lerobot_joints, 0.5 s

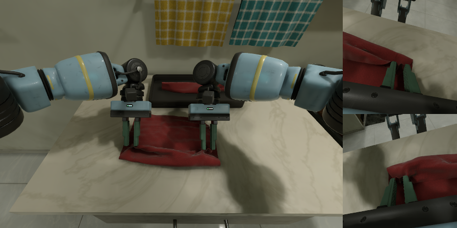R joints 128 17 -107 71 135 -105 52, 469 -107 833, -71 0 -70, 1 100 0, 16. L joints 126 17 -105 67 -48 109 -130, 481 120 833, -71 1 -70, 1 100 1, 18. Torso joints 300. Base. Head 0 45. Camera 228 0 1203, 71 0 -71, 0 -100 0
{"right_j1.pos": 127.9, "right_j2.pos": 17.3, "right_j3.pos": -107.3, "right_j4.pos": 70.6, "right_j5.pos": 134.5, "right_j6.pos": -105.1, "right_j7.pos": 52.4, "right_grip.pos": 15, "left_j1.pos": 126.5, "left_j2.pos": 17.4, "left_j3.pos": -105.3, "left_j4.pos": 67.3, "left_j5.pos": -48.3, "left_j6.pos": 108.5, "left_j7.pos": -129.8, "left_grip.pos": 16, "t1.pos": 300.1, "forward.pos": 0.0, "left.pos": 0.0, "turn_left.pos": 0.0, "pan.pos": 0.1, "tilt.pos": 44.9}

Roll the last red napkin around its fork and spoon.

{"right_j1.pos": 128.7, "right_j2.pos": 17.0, "right_j3.pos": -106.7, "right_j4.pos": 67.8, "right_j5.pos": 133.1, "right_j6.pos": -106.7, "right_j7.pos": 50.4, "right_grip.pos": 22, "left_j1.pos": 127.2, "left_j2.pos": 16.8, "left_j3.pos": -104.9, "left_j4.pos": 64.1, "left_j5.pos": -49.7, "left_j6.pos": 109.9, "left_j7.pos": -131.8, "left_grip.pos": 22, "t1.pos": 300.1, "forward.pos": 0.0, "left.pos": -0.1, "turn_left.pos": 0.0, "pan.pos": 0.1, "tilt.pos": 44.9}
